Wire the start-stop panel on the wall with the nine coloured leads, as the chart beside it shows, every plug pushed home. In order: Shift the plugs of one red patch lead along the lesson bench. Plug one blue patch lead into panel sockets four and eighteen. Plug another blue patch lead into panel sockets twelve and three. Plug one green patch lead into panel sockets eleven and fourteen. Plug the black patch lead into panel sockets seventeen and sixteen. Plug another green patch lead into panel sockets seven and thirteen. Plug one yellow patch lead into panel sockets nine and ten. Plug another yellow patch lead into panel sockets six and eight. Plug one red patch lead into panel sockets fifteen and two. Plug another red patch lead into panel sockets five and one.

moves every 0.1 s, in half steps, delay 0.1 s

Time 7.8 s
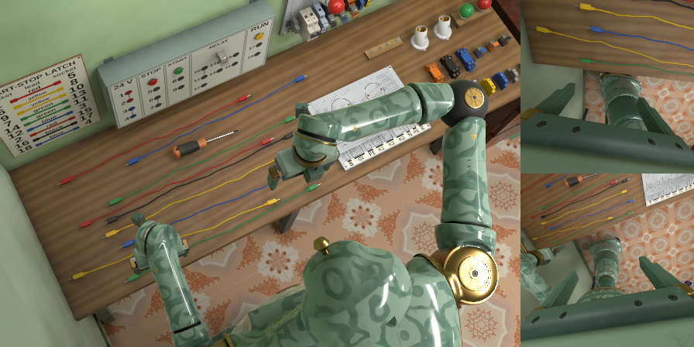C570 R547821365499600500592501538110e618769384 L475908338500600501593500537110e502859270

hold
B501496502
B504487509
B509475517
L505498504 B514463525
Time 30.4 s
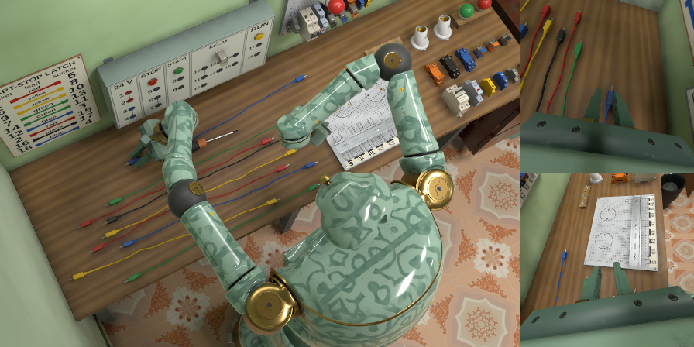C570 R580916440546575548572500430023e611842446 L452944416440574471457500590021e491874367

L498516501501502502500
L500506500
hold
L502498499500500500479
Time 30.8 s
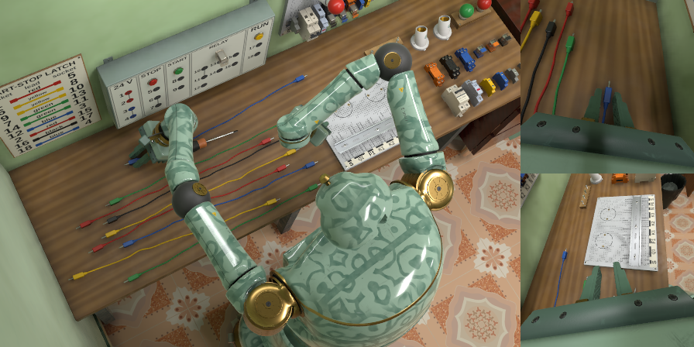C570 R580916440546575548572500430023e611842446 L451949418439574473460500592021e493878368

hold
hold
hold
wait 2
R491510517 L502490499
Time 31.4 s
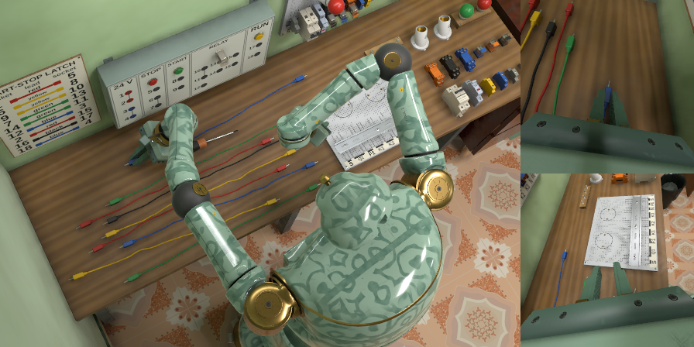C570 R580916439546575548572500430023e611842446 L451948418439574473460500592011e493877368

R481524538500500500504 L499480498
R470538559 L493472495
R461548574 L487468490
R456552583e478546504 L478468484
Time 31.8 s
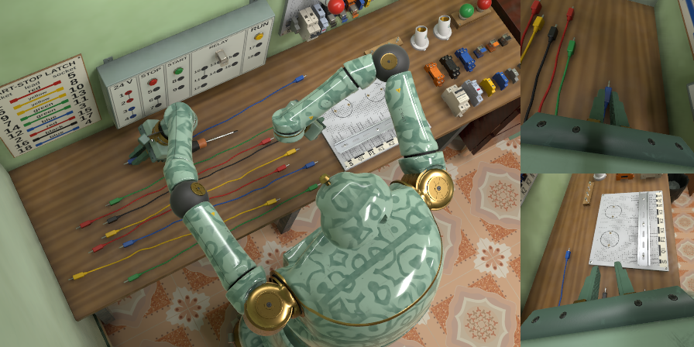C570 R577920445547575548572500430027e609845447 L451946418438574473460500592011e492875367

R456552583e474550503 L471470479
R457554585e473556501 L471474479
R457552582 L472476481
R465544568 L478480484
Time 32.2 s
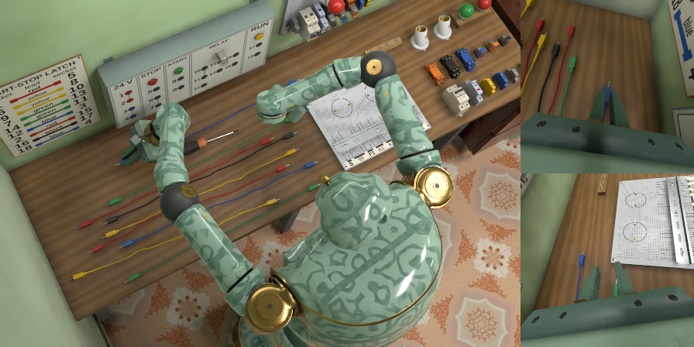C570 R567932464547574547571499430027e604855447 L445939414438574473460500592011e486869363

R473534549 L483484488
R485520527 L492490493
R493508511 L496494495
hold
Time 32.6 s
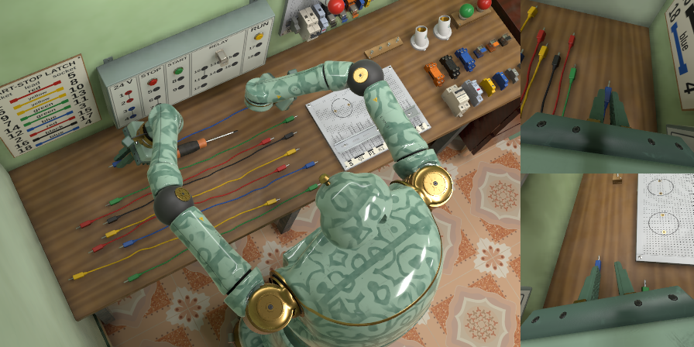C570 R561940475547575547571499430027e599863446 L441936412439574473460500592011e483866361

hold
hold
hold
R498508514502496499500
R497518528502492499500
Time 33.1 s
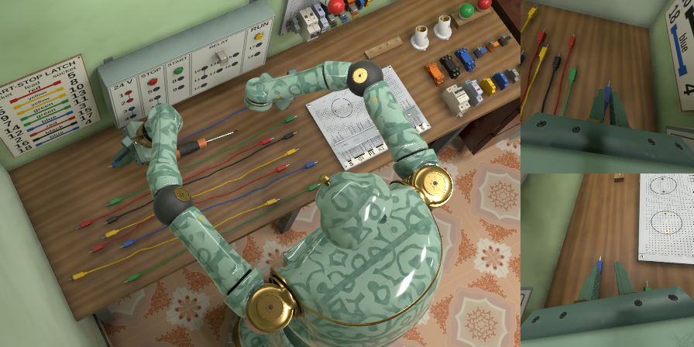C570 R560940475546575548572500430027e599863446 L441936412439574473460500592011e483866361

R495526532500490500500
R495528527500490500500
R497528515
R499526506
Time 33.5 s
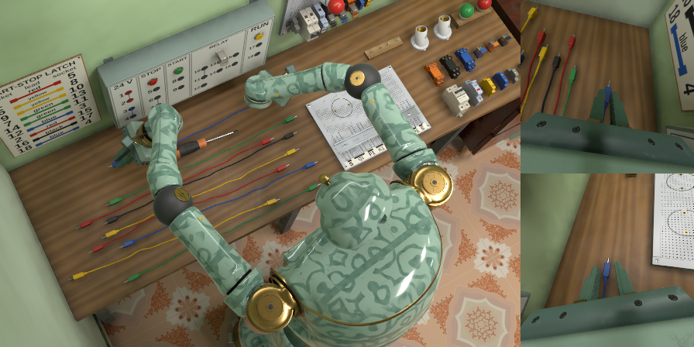C570 R559945481544574550576500435027e598868446 L441936412439574473460500592011e483866361

R500516500
hold
hold
R500498500500500500473
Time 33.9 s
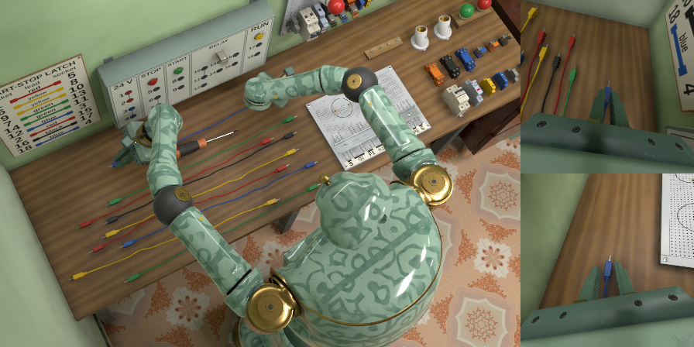C570 R559949482544574551576500435027e597871445 L441936412439574473460500592011e483866361

hold
R502498499
hold
hold
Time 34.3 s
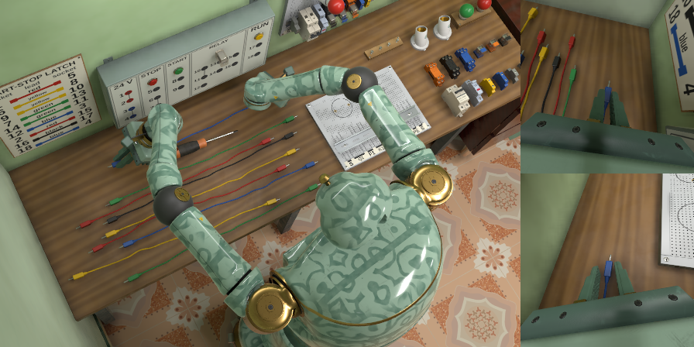C570 R559949482544574551576500435027e597871445 L441936412439574473460500592011e483866361

hold
hold
hold
hold
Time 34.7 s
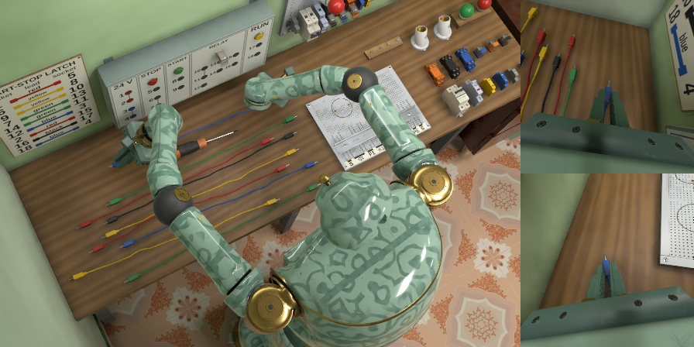C570 R559949482544574551576500435011e597870445 L441936412439574473460500592011e483866361

hold
hold
hold
hold
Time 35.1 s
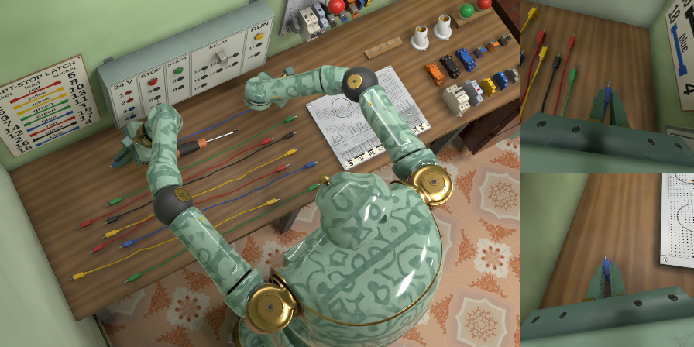C570 R559949482544574551576500435011e597870445 L441936412439574473460500592011e483866361

hold
hold
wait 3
R500480500 L504494502500508500500
R499462498500496500500 L507490505500516500500
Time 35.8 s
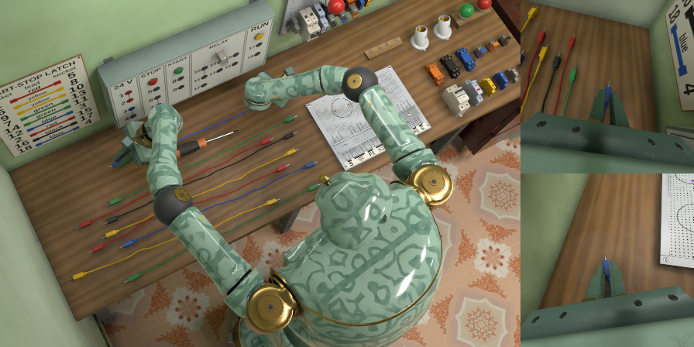C570 R559948482544574551576499435011e597870445 L441936412438574473460500592011e483866361

R496454495500488500500 L509486508500526500500
R492456493500478500500 L511484511500532500500e475480471
R489458493500472500500 L513482513502536499500e472478468
R488462491500470500500 L514482512502536499500
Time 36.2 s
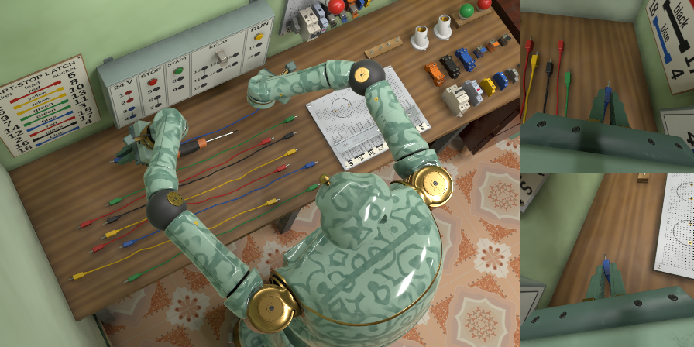C570 R558940481539574555582500442011e600863446 L443934414435574484476500597011e480862357

R488462491500468500500 L514482512501538502500
R488464491500468500500 L514484512501538502500
R485464491500468500500 L515482513500536500500
R485464491501470502500 L515482513500536500500
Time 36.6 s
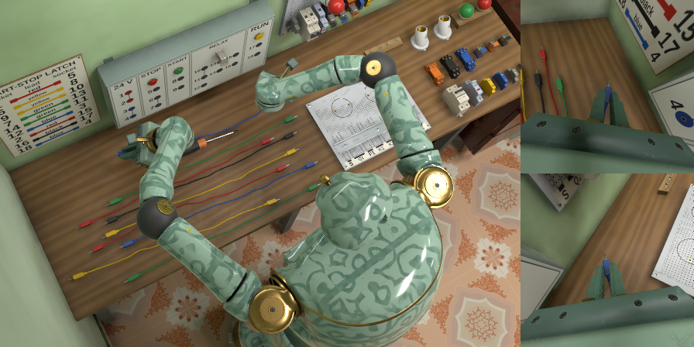C570 R555932480524574563594500465011e605856448 L446930417433574505507500600011e475857351

R484464490500470500500 L514482512500536500500
R484464490500468500500 L516484510500538500500
R481464489500468500500e529482505 L516482510501538502500
R483466488500468500500 L517482509501536502500
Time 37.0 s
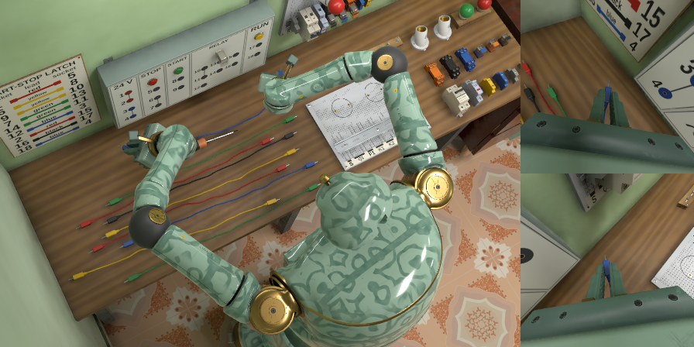C570 R552924478508574567599500488011e610850448 L449926419436574522533500594011e471853345

R483466488500470500500 L516482510500536500500
R482464486501470502500 L516480510500536500500
R482466486500468500500 L517482509500536500500
R482466486500468500500 L517482509500538500500
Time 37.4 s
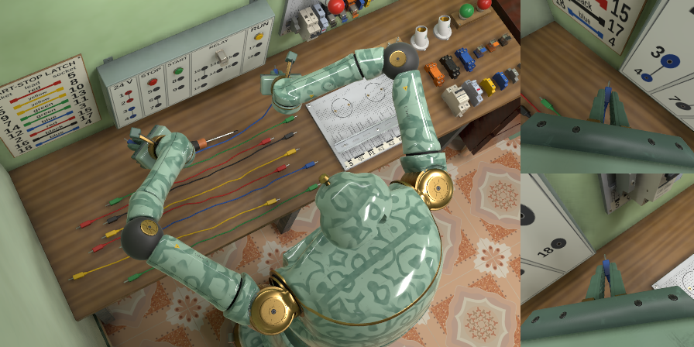C570 R548917475493573568599500510011e616846449 L453923422444573538557500582011e468851338

R483466488500468500500 L517482512500538500500
R482464486500468500500 L517482512501536502500
R482466486500470500500 L519482511501536502500
R481470489500472500500 L517484509500534500500
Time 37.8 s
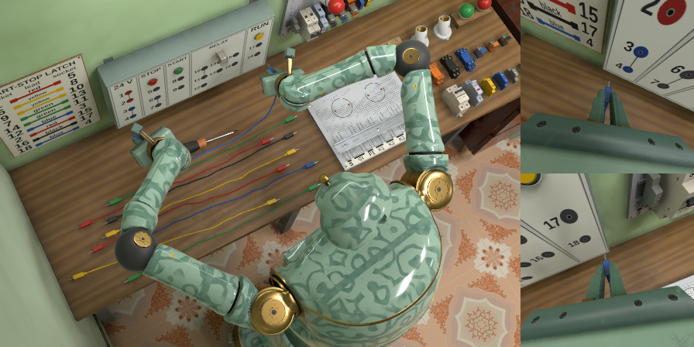C570 R544911473479573565595500531011e622842449 L456920424454573551574500567011e465850332

R484476492500478500500 L512486509500530500500
R488482497501482502500 L509490508502522499500
R493490498 L504494505502512499500
R499496498500496500500 L503498500
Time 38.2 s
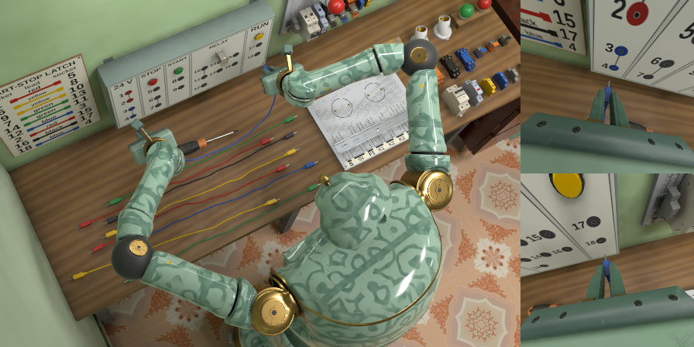C570 R541906471468573561588500547011e626841449 L459917426467573560587500549011e464850327

hold
hold
L500498500
R500498500
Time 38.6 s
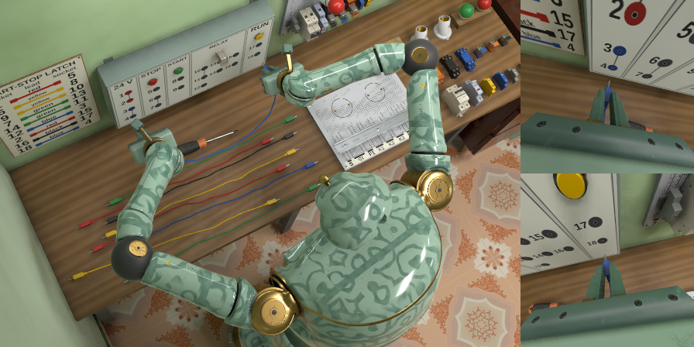C570 R541905471468573560588500548011e627841449 L459917426467573560588500548011e464850327

hold
hold
hold
R497496505 L497500510
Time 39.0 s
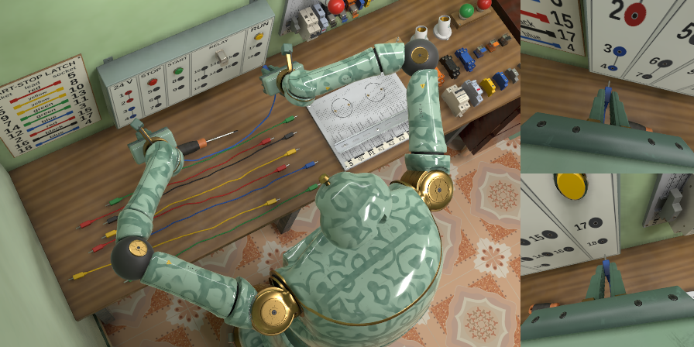C570 R541905471468573560588500548011e627841449 L459917426467573560588500548011e464850327

R494494512 L493502521
R492494516 L488502527
R492496516 L488500527
R491496515 L490498520
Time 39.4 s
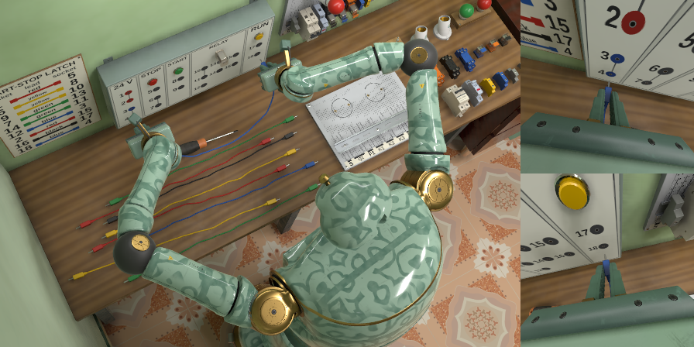C570 R539905474468573560588500548011e626841449 L457917431467573560588500548011e465851330

R491498515 L492498516
R493498513 L491498515
R493498513 L493498513
L495500509
